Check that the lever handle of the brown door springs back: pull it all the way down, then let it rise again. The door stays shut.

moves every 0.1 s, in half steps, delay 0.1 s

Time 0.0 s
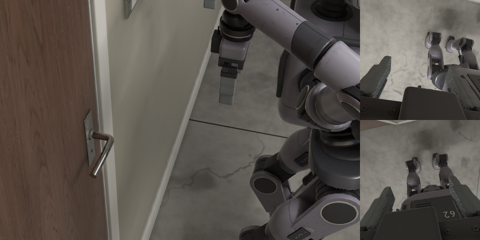C544 R526695561500600500523500597094e574655614 L533703487501600500523500597094e585665441

hold
L496504499502498501500
L491510499507494505500e493518483
L483520496514488508500e485540462
L473528493521484512500e489554453
L467532491524480515500
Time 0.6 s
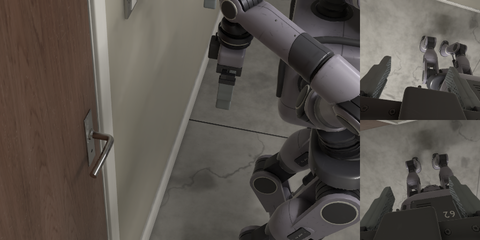C544 R526695561500600500523500597094e574655614 L530706486496600507516493598094e583670437

L466534493526478516500
L466532493527478517500
L465532490527478517500
L464530489527478517500e507574466
L464530492526478516500e516564474
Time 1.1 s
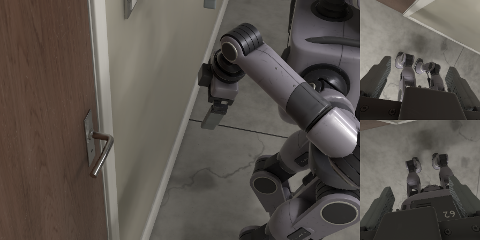C544 R526695561500600500523500597094e574655614 L519716484476592531498467594094e583692423

L464530492526478516500e529548484
L464530489526478516500e545530493
L465528487526476516500
L465528487526478516500
L463528486524478517500
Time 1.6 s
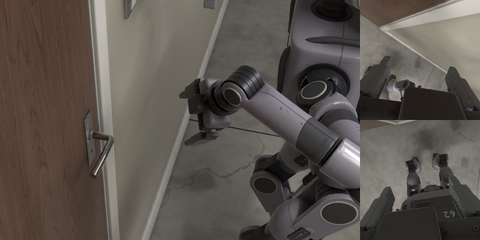C544 R526695561500600500523500597094e574655614 L509724482455577545486444581094e594700421

L463528486524478517500
L464526484527478517500
L464524484527478517500
L464524484526478516500
L464526484526478516500
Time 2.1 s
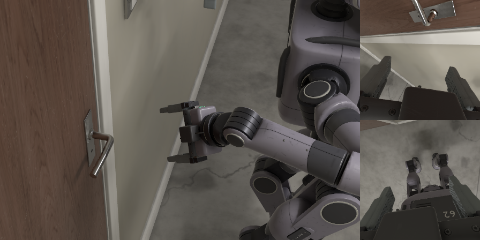C544 R526695561500600500523500597094e574655613 L500731478436558551481425563094e601702422

L464526482526478519500
L466524483526478519500
L466522483527478517500
L464522482526478516500
L463522479526478516500
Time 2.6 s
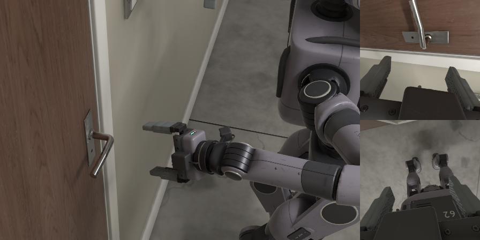C544 R526695561500600500523500597094e574655614 L489738474417531546485408535094e600704421

L464522482527478517500
L461520482526478519500e459524488
L460518481526478516500e453534491
L462512485524480515500e451524492
L465510490521484512500
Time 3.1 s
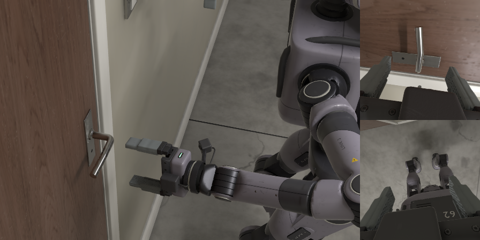C544 R526695561500600500523500597094e574655614 L478743469406508533495401509094e588710419

L473504496515488510500
L481500499510492507500
L490498500505496503500
L497498500502498501500
hold
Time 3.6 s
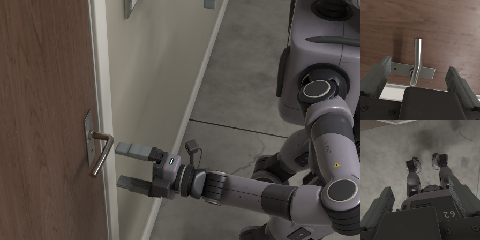C544 R526695561500600500523500597094e574655614 L473743469404500527500400500094e582713418

hold
L496500502500500500460
L476502510500500500460
L452504520500500500460
L437504523500500500460
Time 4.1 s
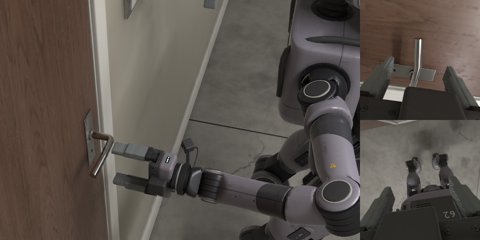C544 R526695561500600500523500597094e574655614 L468744471404500527500400500056e576715419

L438504522501500498460
L455502515501500498460
L475500507500500500473
L488502503502500501500
L486504502504500501500
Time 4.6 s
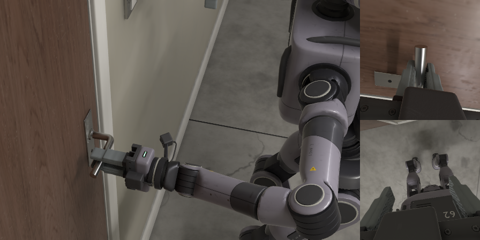C544 R527695561500600500523500597094e574655614 L459744474404500528500400498019e567719420

L486510502511500498500
L486520502519500494490
L487530505526500491500
L487538505529500491504
L486542510530500489500
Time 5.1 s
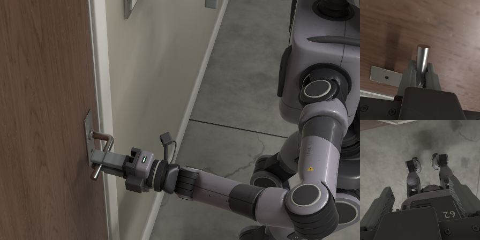C544 R527695561500600500523500597094e574655614 L459746474404497527497402479017e566719420

L486542512530500489500
L488544516530500489500
L489540519531502488500
L489538522530502489500
L489534522526502491490
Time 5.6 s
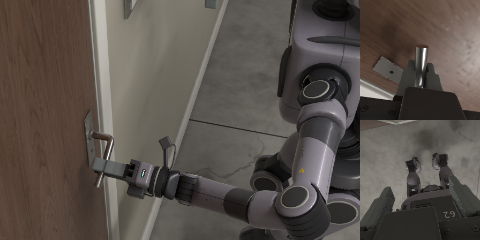C544 R527695561500600500523500597094e574655614 L460753477404495526489417445019e562722421

L489532522521502491500
L489528522517502490500
L489526522513502492500
L489526522507502493500
hold
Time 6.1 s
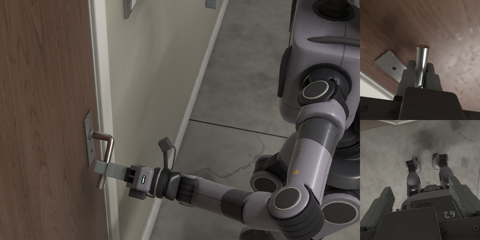C544 R527695561500600500523500597094e574655614 L460755478403493524487429431018e560724422

L489528522499504492500
L489528522497504493504
hold
hold
hold
hold
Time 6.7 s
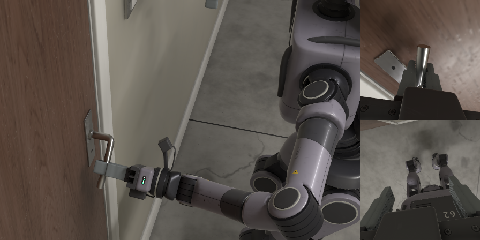C544 R527695561500600500523500597094e574655614 L460755478403493524488430430017e559724422

hold
hold
L490526520493504493540
L490524517487504493540
L490502497483502500540
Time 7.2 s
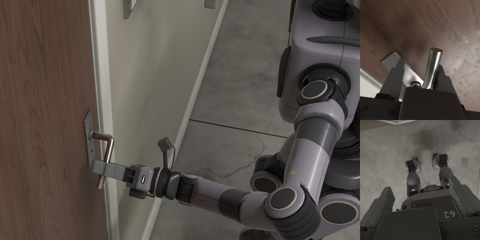C544 R526695561500600500523500597094e574655614 L459757480403495525486427433058e559724423

L493494493477502501536
L495488489476500503500
L495486489475500504500
L497486490475500504500
L499488492478500504500
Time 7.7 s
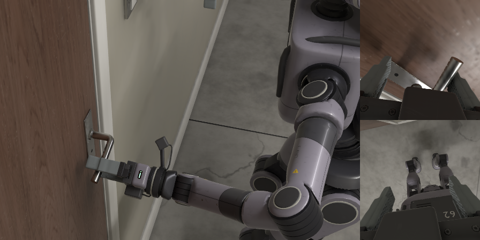C544 R526695561500600500523500597094e574655614 L458755478404497526488415449094e560723422

L500490493483500503500
L499492494488500503500
L498494496490500503500
L500494497490500503500
L500494497489500502500
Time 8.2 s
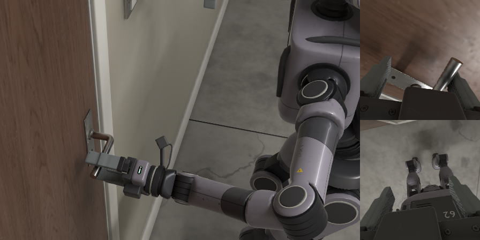C544 R526695561500600500523500597094e574655614 L458752476404498527492408463094e562721421

L500494497489500502500
L503490495489500502500
L512490494488500503500
L530490489488500503500
L550494484489500502500
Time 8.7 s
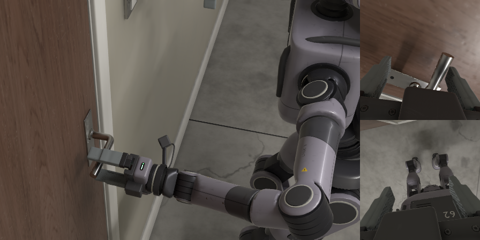C544 R526695561500600500523500597094e574655614 L460750475404498527494404472094e564720421

L570494481492500501500e563474488
L584496479e579468490
L587496478499500502500e580466495
L583500480
L562500485
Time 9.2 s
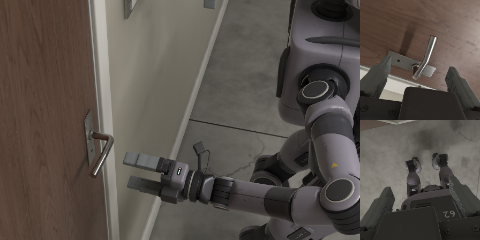C544 R526695561500600500523500597094e574655614 L480749469404499527495403478094e582712418

L540500489500502500500
L519502494
hold
hold
hold
